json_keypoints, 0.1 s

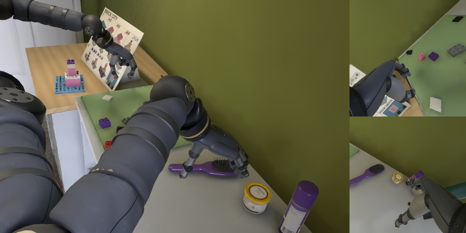R 370 -449 1051, 0 0 -100, 88 -48 0, 96, tips 15 -12 123, 21 106 124, 4 106 125, -13 107 122, -28 104 102. L 610 187 944, 0 0 -100, -89 45 0, 39, tips 15 -21 124, 23 -74 125, 6 -75 125, -10 -40 66, -22 -39 60. Base. Camera -37 -701 1492, 62 56 -56, 71 -70 9
{"right": {"points": [369.7, -449.7, 1170.7, 319.1, -421.8, 1050.6, 421.1, -477.1, 1050.8], "thumb": [15.0, -12.0, 123.1], "index": [21.1, 105.7, 124.2], "middle": [4.0, 106.3, 125.3], "ring": [-12.5, 106.7, 121.6], "little": [-28.1, 104.4, 102.2]}, "left": {"points": [609.9, 187.6, 1063.9, 583.4, 200.5, 943.9, 635.9, 174.3, 943.9], "thumb": [15.4, -20.9, 124.1], "index": [23.5, -74.3, 125.5], "middle": [6.2, -74.7, 124.9], "ring": [-9.8, -40.2, 65.8], "little": [-21.6, -39.1, 59.7]}, "base": [0.0, 0.0, 0.000]}

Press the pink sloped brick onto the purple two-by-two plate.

{"right": {"points": [369.6, -450.1, 1170.5, 319.0, -422.1, 1050.5, 421.0, -477.3, 1050.6]}, "left": {"points": [634.7, 138.7, 1061.8, 607.2, 152.2, 941.7, 662.7, 124.5, 941.9], "thumb": [15.5, -17.9, 124.3], "index": [23.4, -75.7, 125.7], "middle": [6.2, -75.6, 125.1], "ring": [-9.8, -40.1, 66.0], "little": [-21.4, -39.1, 60.0]}}
